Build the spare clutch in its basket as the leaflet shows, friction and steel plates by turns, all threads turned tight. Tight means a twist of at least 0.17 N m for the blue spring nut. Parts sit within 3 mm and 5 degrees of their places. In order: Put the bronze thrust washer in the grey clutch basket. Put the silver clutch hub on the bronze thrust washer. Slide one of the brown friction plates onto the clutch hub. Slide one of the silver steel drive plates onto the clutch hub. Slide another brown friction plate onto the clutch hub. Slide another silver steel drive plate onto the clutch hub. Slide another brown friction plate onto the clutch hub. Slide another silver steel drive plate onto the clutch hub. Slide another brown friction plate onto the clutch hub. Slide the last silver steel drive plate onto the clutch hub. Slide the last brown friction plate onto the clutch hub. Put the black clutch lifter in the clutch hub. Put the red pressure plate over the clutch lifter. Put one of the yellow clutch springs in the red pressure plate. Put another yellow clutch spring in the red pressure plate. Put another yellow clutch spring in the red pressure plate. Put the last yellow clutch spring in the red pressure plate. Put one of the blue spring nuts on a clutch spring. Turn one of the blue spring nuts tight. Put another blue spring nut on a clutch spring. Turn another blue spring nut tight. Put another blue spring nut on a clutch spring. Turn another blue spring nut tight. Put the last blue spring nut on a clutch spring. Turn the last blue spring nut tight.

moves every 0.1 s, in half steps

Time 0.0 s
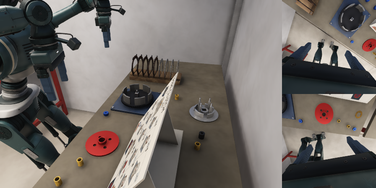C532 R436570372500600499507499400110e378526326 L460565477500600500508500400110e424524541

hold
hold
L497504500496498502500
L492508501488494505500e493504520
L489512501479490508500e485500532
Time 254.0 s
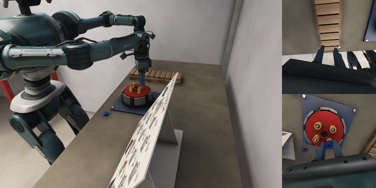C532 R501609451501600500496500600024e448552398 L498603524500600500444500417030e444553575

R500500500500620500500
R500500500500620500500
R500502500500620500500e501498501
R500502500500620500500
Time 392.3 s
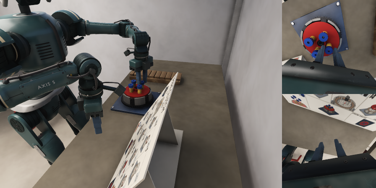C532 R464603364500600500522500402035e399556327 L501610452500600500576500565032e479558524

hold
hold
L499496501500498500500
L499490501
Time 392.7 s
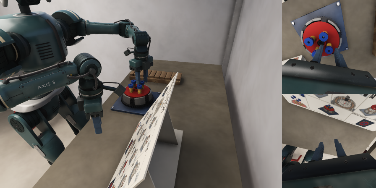C532 R464603364500600500522500402035e399556327 L501609452500600500575500566036e480558524

L496482499500492500500
L488478495500476500500
L480478490500458500500
L471484485500436500500
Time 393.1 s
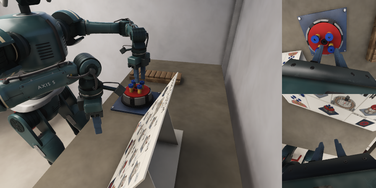C532 R464603364500600500522500402035e399556327 L498605451500600500558500582036e480557523

L465492479500420500500
L460500478500414500500e503500481
L462506480501416501500e502502486
L468510482499430501500e501506490
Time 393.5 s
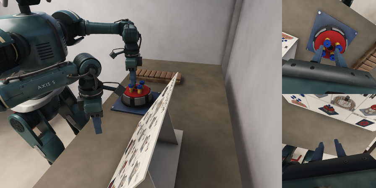C532 R464603364500600500522500402035e399556327 L490605446500600500501500600036e480557520

L478516486499450501500
L487520494500472500500
L494520498500488500500
L499514499
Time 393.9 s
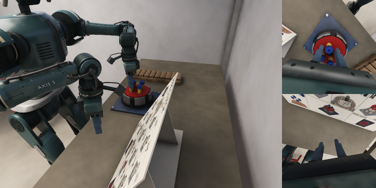C532 R464603364500600500522500402035e399556327 L487609445500600500482500598036e480560519

L501508501
L501504501
hold
hold
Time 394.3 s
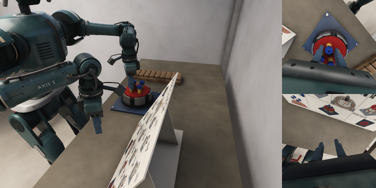C532 R464603364500600500522500402035e399556327 L487609445500600500482500598036e480560519

L499500499500516500464
L499502499500532500500
L499502499500538500500
L499500499500538500500
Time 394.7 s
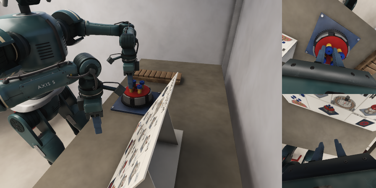C532 R464603364500600500522500402035e399556327 L487610445500600500504500600023e480560519

L500500500500538500500
L500500500500538500500
L500500500500538500500
L500500497500538500500
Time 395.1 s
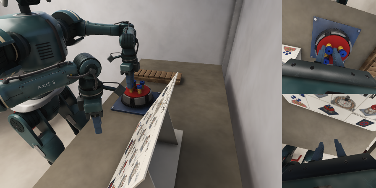C532 R464603364500600500522500402035e399556327 L487610445500600500532500595023e480560519

L500500497500528500500
L500500497500518500500
L500500497500514500500
L500500497500514500500
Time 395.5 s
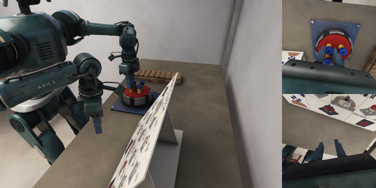C532 R464603364500600500522500402035e399556327 L487610445500600500544500590023e480560519

L500500497500514500500
L500500500500498500500
hold
hold
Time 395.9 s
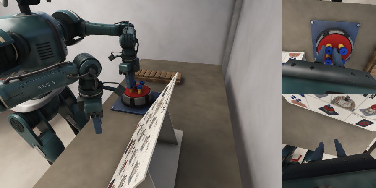C532 R464603364500600500522500402035e399556327 L487610445500600500545500589023e480560519

hold
hold
L500500500500500500512
hold
hold
